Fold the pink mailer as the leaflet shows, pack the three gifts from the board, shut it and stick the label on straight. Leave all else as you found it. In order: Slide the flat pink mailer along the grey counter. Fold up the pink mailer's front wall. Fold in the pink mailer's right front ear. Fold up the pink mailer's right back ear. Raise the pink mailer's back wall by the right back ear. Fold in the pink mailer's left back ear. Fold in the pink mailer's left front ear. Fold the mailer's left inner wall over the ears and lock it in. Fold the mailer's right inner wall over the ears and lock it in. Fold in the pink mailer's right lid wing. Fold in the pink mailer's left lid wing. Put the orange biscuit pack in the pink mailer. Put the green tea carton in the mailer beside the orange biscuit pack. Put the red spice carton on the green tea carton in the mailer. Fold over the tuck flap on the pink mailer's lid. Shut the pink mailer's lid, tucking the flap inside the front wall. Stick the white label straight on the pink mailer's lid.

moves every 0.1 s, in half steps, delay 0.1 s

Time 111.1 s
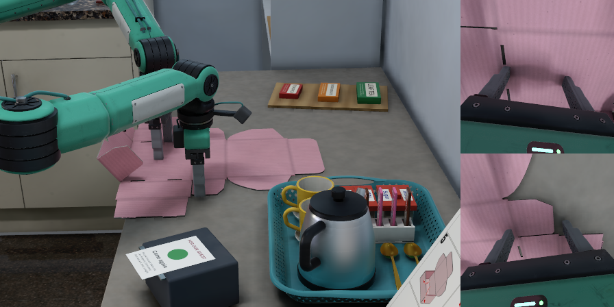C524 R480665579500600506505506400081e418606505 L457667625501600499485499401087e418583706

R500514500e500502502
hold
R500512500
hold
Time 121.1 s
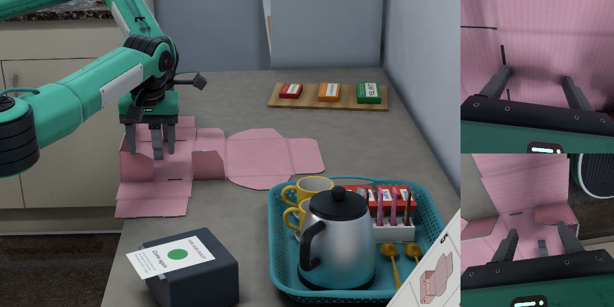C524 R456651589496597524400496499065e414602494 L457668625501600499486499401087e418583706

R525470491500500502500
R543466497499500506524
R570478500499500506500
R591492500499500506500
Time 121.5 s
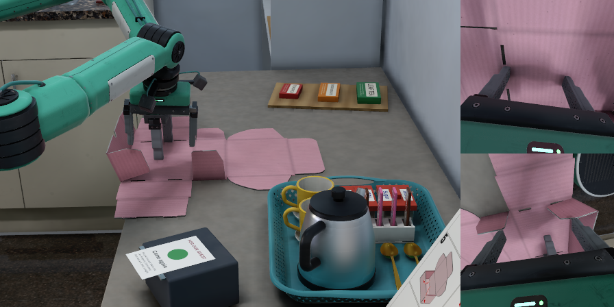C524 R463645588493597524400492499110e415600497 L457668626501600499486499401087e418582706

R583504499
R563514499500500504500
R534530500500500504500
R512544501499500506500
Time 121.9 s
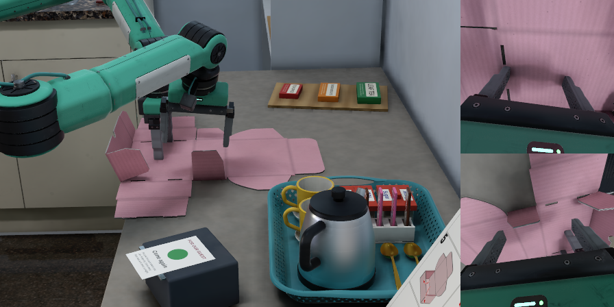C524 R479646588488596524401488499110e420600507 L457668626501600499486499401087e418582706

R500560500499500508500
R498568500499500508500
R500544500
R500514500
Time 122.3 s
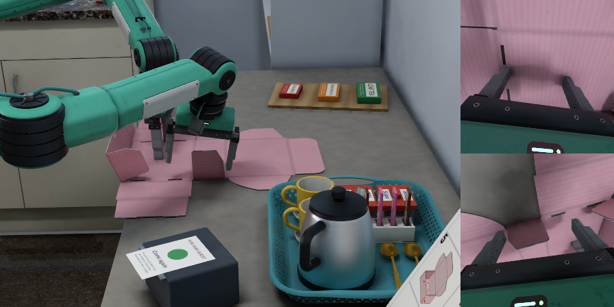C524 R479659588483596524402483499110e420606511 L457668626501600499486499401087e418582706

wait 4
R502502500
hold
R502502500
hold
hold
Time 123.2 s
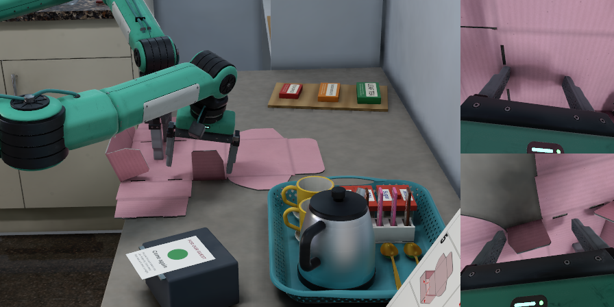C524 R479659588484596524401483499110e420607511 L457668625501600499486499401087e418582706

R496494500
R490486501
R488480501
R488476501
R482474500
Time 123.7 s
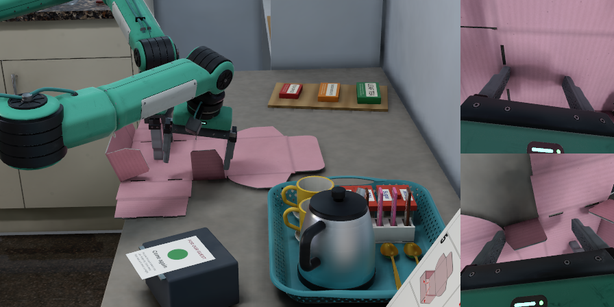C524 R477657588484596524401484499110e420606509 L457668625501600499486499401087e418582706

R474476501500500502500
R468478500e494488483
R468480500e494484483
R484488500
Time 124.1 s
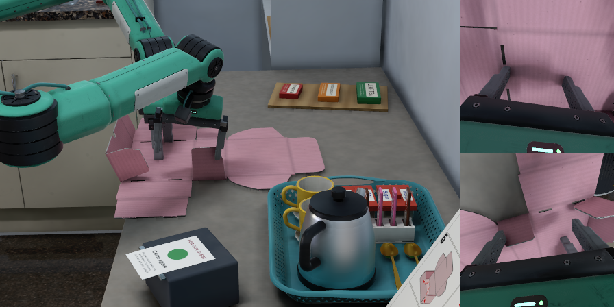C524 R472651588484596524401484500110e419603506 L457667625501600499486499401087e418582706

R496498502
hold
hold
R538518498490498501500
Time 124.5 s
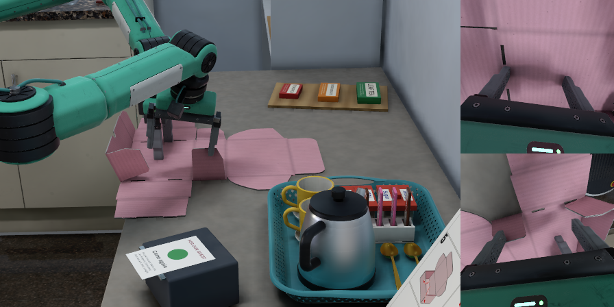C524 R470649588484596524401483500110e418602504 L457668625501600499486499401087e418582706

R569536498480496502500
R548546505482494500500
R511544507488494499500
R498528502
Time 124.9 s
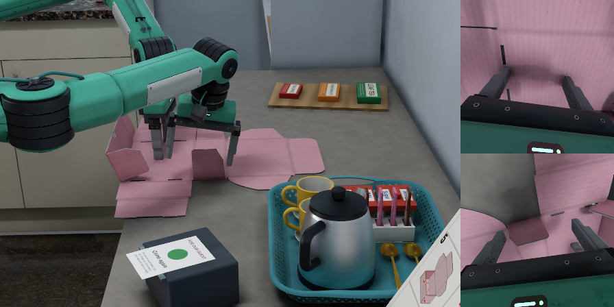C524 R479657588482598512402482498110e422602515 L457668625501600499486499401087e418582706

hold
R500502500
hold
hold
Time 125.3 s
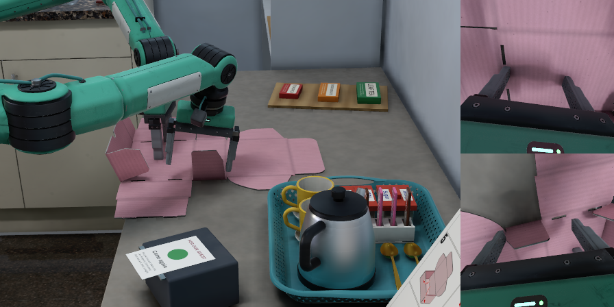C524 R479659588483598511402483498110e422603517 L457668625501600499486499401087e418582706

hold
R488482499500496500500
R472462497500494498500
R462456496500490498500
R454462495502488500500
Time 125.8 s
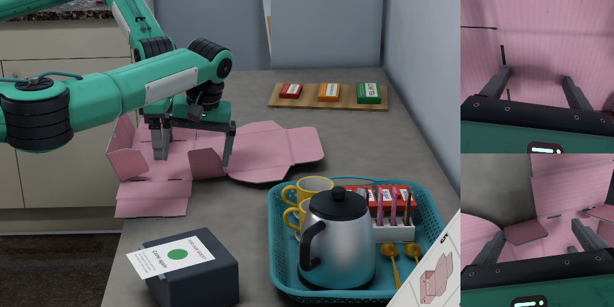C524 R476655588484598511401484496110e422601514 L457668625501600499485499401087e418582706

R448470498502490504500
R442478499501496508500
R437492505499506510500
R439504507497512510500
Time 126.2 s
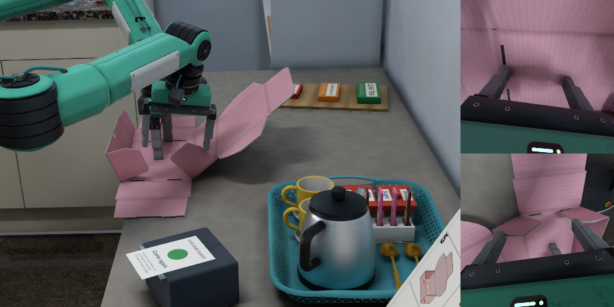C524 R466647587483598511402485490110e419598507 L457668625501600499485499401087e418582706

R445514508497512512500
R453522507497510510497
R470530503498506498500
R484532500500504486492
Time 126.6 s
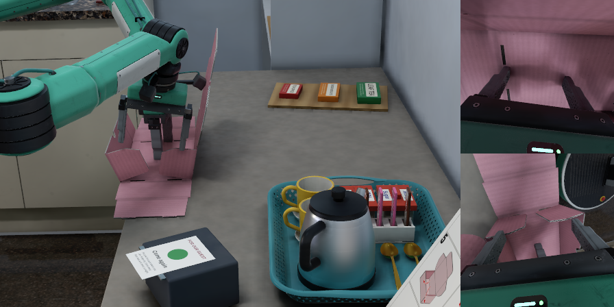C524 R455647589482598511402482498107e418598503 L457668625501600499485499401087e418583706

R498528498499502490500
R504518498498500500492
R508518499
R506518499500500504492
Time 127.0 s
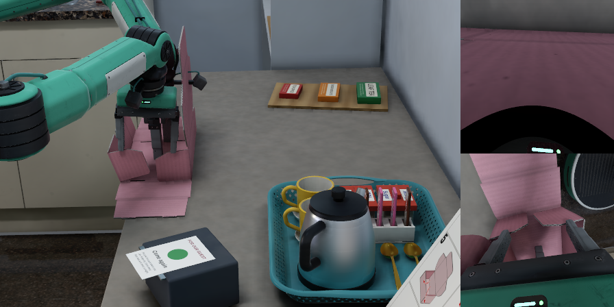C524 R454650589492599511400492499091e416599500 L457668625501600499485499401087e418583706

R508518499500500500500
R506518499500500500491
R508520499498502496500
R504522500499500494491
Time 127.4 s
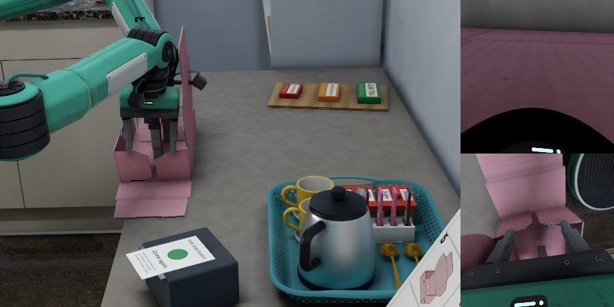C524 R456650588494599511400494499074e416599500 L457668625501600499485499401087e418583706

R502524502498500496500
R498524504500500500500
R496524504500500502500
hold
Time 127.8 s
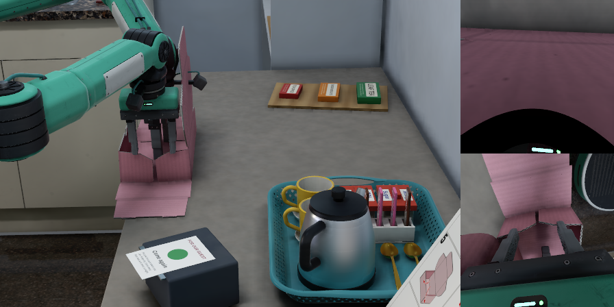C524 R457651588500599511400500500064e416598499 L457668625501600499485499401087e418583706

hold
R496528504 L502508500502486502500
R496530504 L508478497502472502493
L510460499498476498500
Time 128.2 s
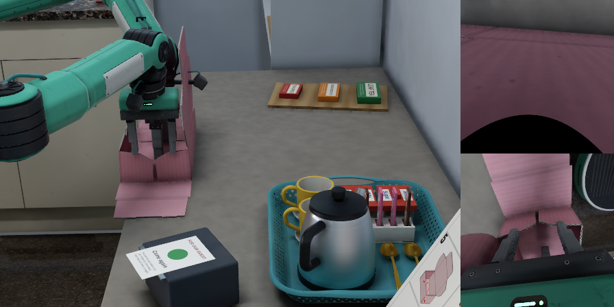C524 R457651588500599511400500500064e416598499 L458667625499600500492500400088e418583706

L503458508494488497471
L497470526488494499500e479488540
L495476540482498500460
L494480552476500501500
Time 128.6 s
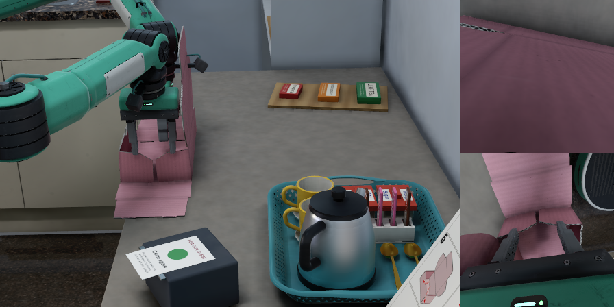C524 R457651588500599511400500500064e416598499 L458659629501600494501494400043e415579710

L493486558472502501468
L495488562472502501500
L497486562470502501500
L503484561468500500500
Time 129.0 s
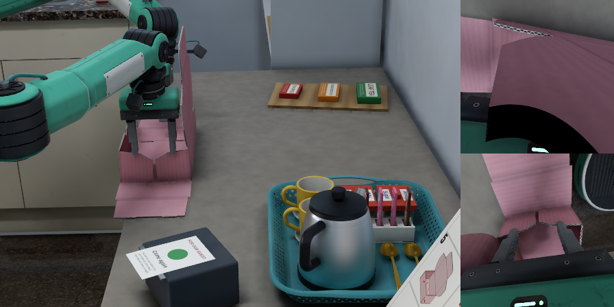C524 R457651588500599510400500500064e416598499 L457655642500596473500473404000e404584729

L515484562466500500500e445530560
L533484564464500500500e454536547
L549482564464500500500e468544533
L560486555466500500500e491540511
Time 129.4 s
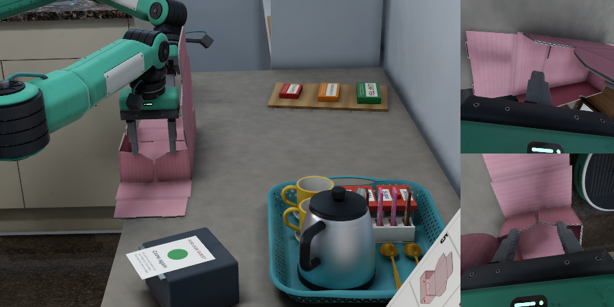C524 R457651588500599510400500500064e416598499 L462651656501586448500448414000e392592743

L566494538468500500500e511536493
L569514516474500499500e529536477
L561534493484500500500
L533532461492500499500
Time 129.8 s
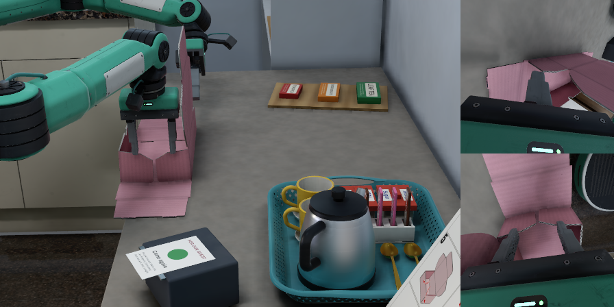C524 R457651588500599510400500500064e416598499 L477652663500572431500431428000e392600743

L501520440500500496500
L459508451510500487500
L433502474515498478500
L431500486519496474500e455466537
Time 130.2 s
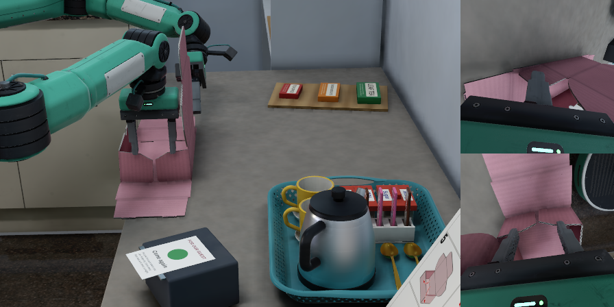C524 R457651588500599510400500500064e416598499 L474656653505574433495433426000e395602741

L444500481525496475500
L458502465528496481500
L466504450532494488500
L480504443533492490500
